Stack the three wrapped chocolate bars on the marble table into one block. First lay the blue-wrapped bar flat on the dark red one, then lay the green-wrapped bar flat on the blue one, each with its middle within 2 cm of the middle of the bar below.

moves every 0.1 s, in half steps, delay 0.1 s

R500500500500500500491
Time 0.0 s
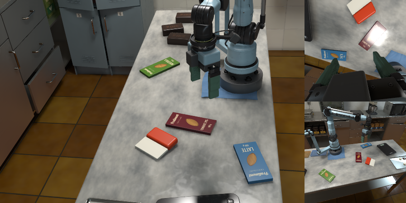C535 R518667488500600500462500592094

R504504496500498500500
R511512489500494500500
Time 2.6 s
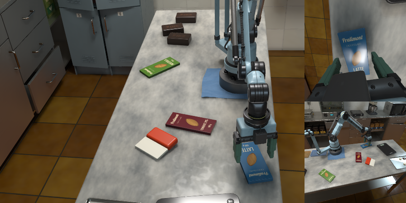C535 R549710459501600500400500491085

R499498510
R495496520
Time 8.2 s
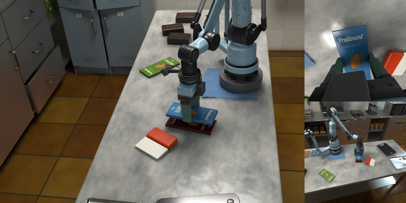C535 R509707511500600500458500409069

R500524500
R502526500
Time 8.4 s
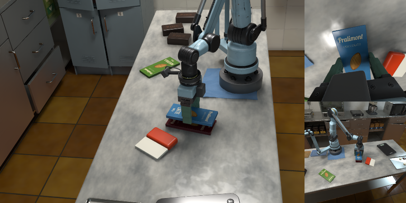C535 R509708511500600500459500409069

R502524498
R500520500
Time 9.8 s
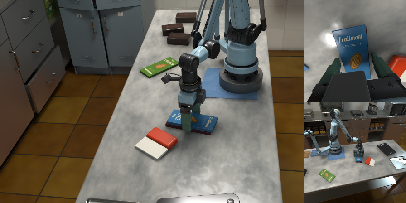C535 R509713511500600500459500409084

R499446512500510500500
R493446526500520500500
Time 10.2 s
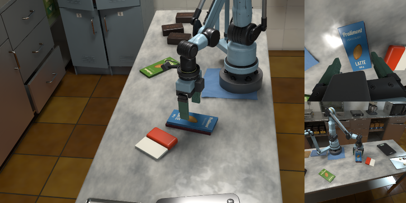C535 R509703514500600500450500413084

R485482559500542500500
R485490561500540500500
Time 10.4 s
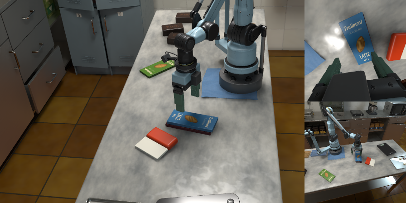C535 R507700520501600500438500422084

R486496563502540500500
R484498565502540500500
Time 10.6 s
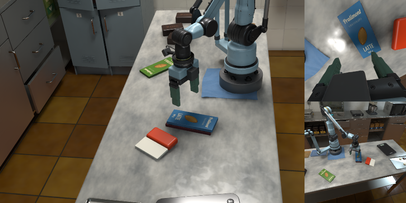C535 R506700526501600500428500431084

R484500563502540502500
R484500563500540502500
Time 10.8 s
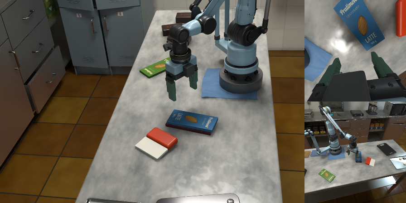C535 R504700533501600500419501442084

R484500563500540500500
R484500565500540500500
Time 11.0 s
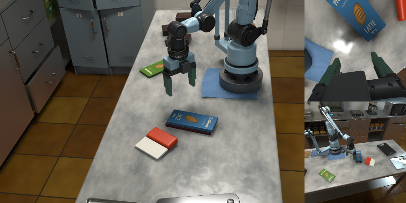C535 R502700539500600500411500454084

R486500565502540500500
R486500563502540500500
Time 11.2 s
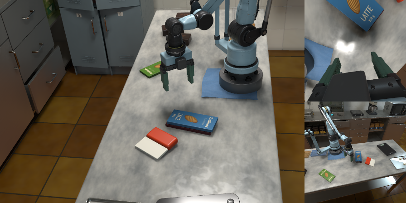C535 R501700545500600499406500467084

R484500563502540500500
R484500563500540500500
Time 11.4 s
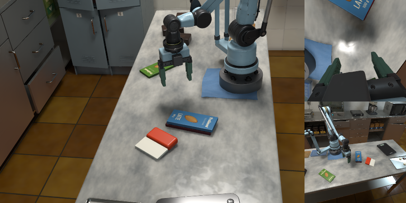C535 R499700552501600500402501480084

R484500565500540500500
R484500563502542500500
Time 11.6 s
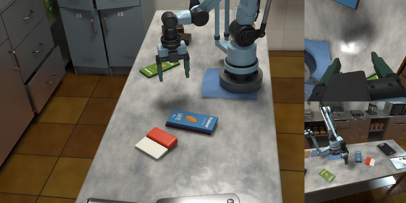C535 R498700558501600499400501494084

R484500563502540500500
R486500563502540500500
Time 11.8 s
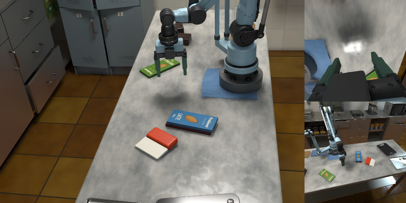C535 R496700564501600500400501509084

R486500563502540502500
R484500563502540502500
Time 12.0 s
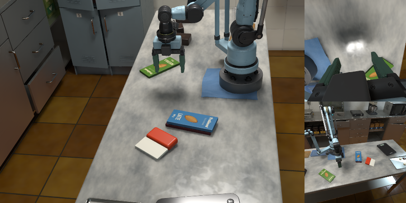C535 R495700571501600500403501523084

R484500563500540500500
R484502563500540500500
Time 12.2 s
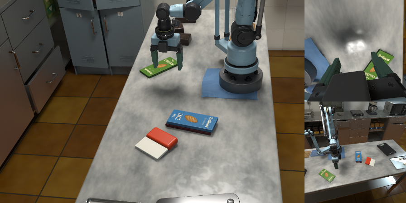C535 R493700577500600500407500536084

R486502563500540500500
R484504563502540500500
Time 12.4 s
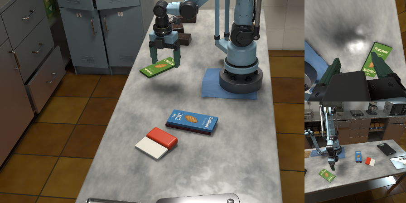C535 R491700583500600499413501549084

R484508563502540500500
R486516563502540500500
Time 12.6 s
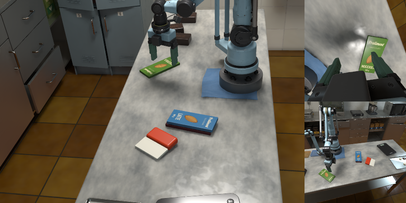C535 R490700590501600499421501561084

R487522559500540500500
R489530549500536500500
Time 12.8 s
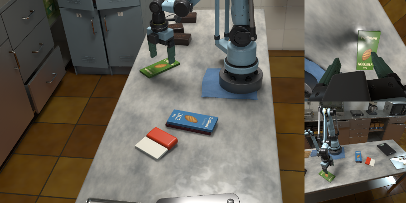C535 R488702596500600500430501571084

R488536541500530500500
R493532526502518500500
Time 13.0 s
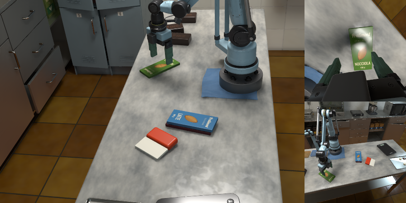C535 R487705601500600499440501580084

R497524514
hold
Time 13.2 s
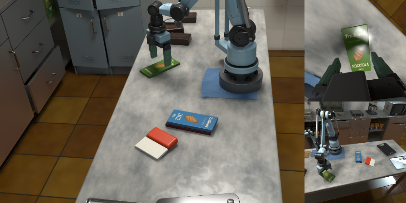C535 R486708603501600499444501583084

R498504502500500500500
hold
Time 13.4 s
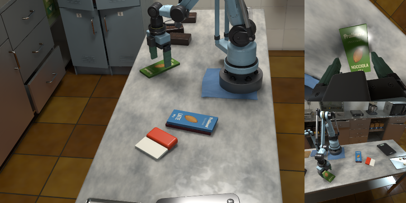C535 R486709604500600500444501583084

hold
hold
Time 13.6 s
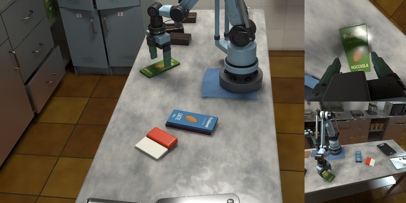C535 R486709604501600500444501583084

R498506502
R496512506
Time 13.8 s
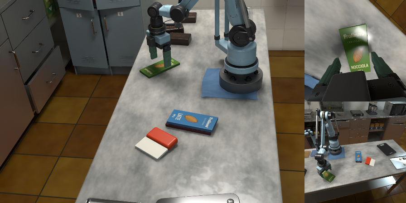C535 R486709604501600500444501583084

R496520508
R496522508500502500489
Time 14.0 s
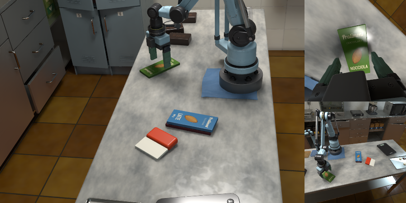C535 R486711604501600500444501583084

R496522504
R498518502
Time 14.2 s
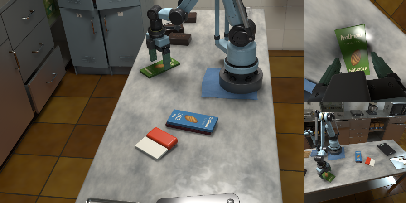C535 R485713605501600500445501583084

R500514500
R500510500
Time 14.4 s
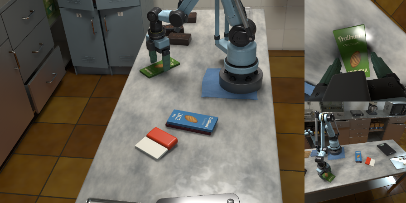C535 R485715605501600500445501583075

hold
hold
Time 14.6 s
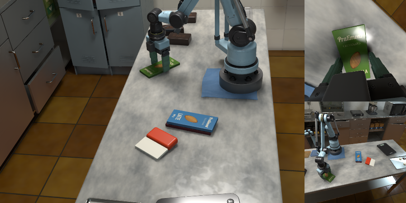C535 R485716605501600500445501583073

hold
hold
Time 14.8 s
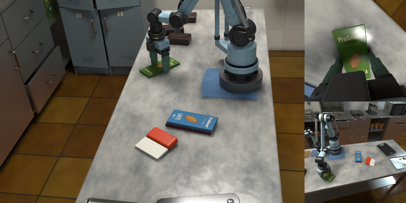C535 R485716605501600500445501583073

hold
R500500500500500500495
